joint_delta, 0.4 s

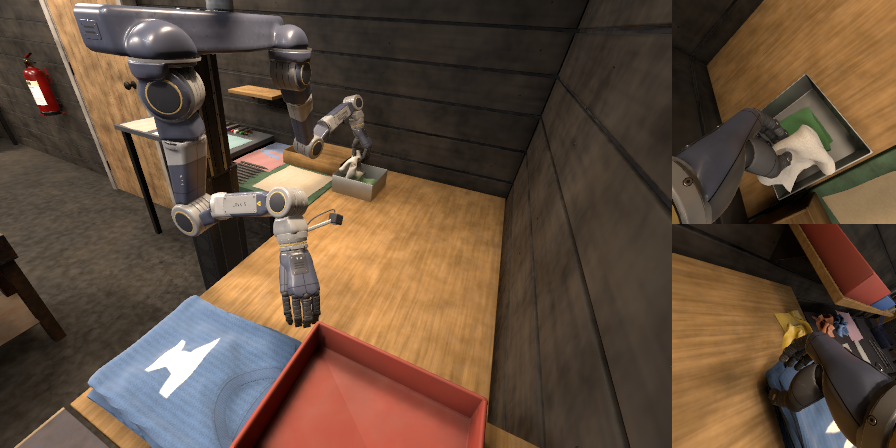R joints -33 1 30 108 -27 -82 45, 433 -264 938, 0 0 -100, 71 -70 0, 45, tips 15 17 124, 21 77 125, 4 77 125, -12 77 122, -28 79 109. L joints 95 29 -15 80 27 -104 -74, 166 599 943, -30 0 -95, -95 0 30, 8, tips 13 -39 123, 22 -61 125, 5 -62 126, -13 -57 122, -27 -57 109. Torso joints 711. Base. Camera 674 -651 1469, -36 75 -55, 89 46 5

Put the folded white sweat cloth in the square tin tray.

R500501500499500500500499t500501500i500499500m500500500r500500500l500500500 L473492494478491538517493t504486495i499510496m500507497r500501500l500500500 B500500500
